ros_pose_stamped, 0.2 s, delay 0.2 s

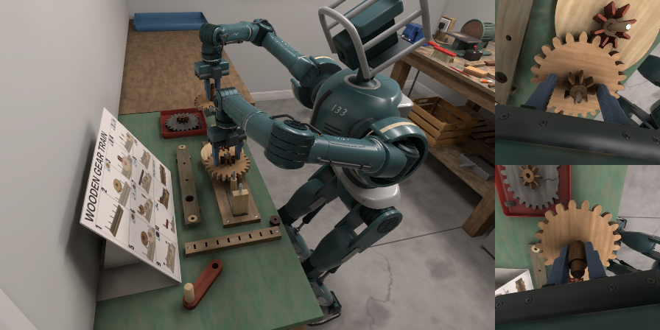R 410 -303 185, 0 0 -100, -97 -26 0, 24. L 411 -42 89, 0 0 -100, -97 -26 0, 64. Base. Camera 569 712 694, -22 -74 -63, -97 25 4
right_pose: {position: {x: 0.4105, y: -0.3032, z: 0.1850}, orientation: {x: 0.793, y: -0.610, z: 0.002, w: 0.001}}
right_gripper: {position: 0.0241}
left_pose: {position: {x: 0.4113, y: -0.0423, z: 0.0893}, orientation: {x: 0.793, y: -0.609, z: -0.002, w: 0.000}}
left_gripper: {position: 0.0642}
base: {forward: 0.0000, left: 0.0000, turn_left: 0.000}

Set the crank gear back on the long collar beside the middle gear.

right_pose: {position: {x: 0.4101, y: -0.3032, z: 0.1855}, orientation: {x: 0.793, y: -0.610, z: 0.002, w: 0.001}}
right_gripper: {position: 0.0130}
left_pose: {position: {x: 0.4104, y: -0.0424, z: 0.0962}, orientation: {x: 0.794, y: -0.608, z: -0.002, w: 0.000}}
base: {forward: 0.0000, left: -0.0001, turn_left: 0.000}
